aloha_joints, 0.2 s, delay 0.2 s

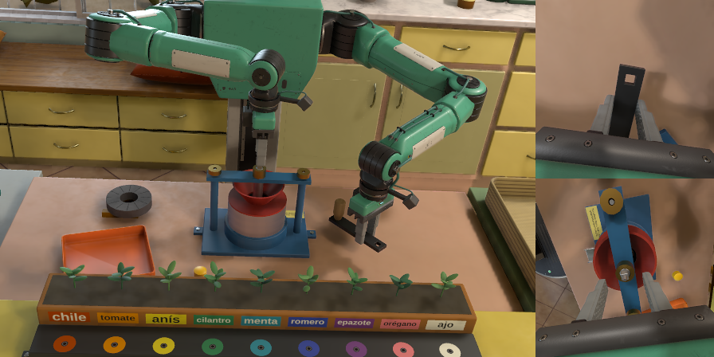R joints 107 18 -96 93 -75 88 -17, 570 -5 1015, 0 0 -100, 100 1 0, 50. L joints 84 42 -89 89 85 -86 -92, 648 251 851, -1 0 -100, 67 -75 -1, 30. Torso joints 562. Base. Camera 1823 -74 1791, -83 6 -56, 3 100 6
[1.460, 0.739, -1.561, 1.552, 1.491, -1.508, -1.598, 0.28, 1.860, 0.317, -1.676, 1.621, -1.306, 1.541, -0.292, 0.45, 0.562, 0.000, 0.000, 0.000]

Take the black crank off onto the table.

[1.380, 0.724, -1.579, 1.520, 1.437, -1.432, -1.698, 0.19, 1.859, 0.317, -1.676, 1.619, -1.306, 1.541, -0.293, 0.45, 0.563, 0.000, 0.000, 0.000]
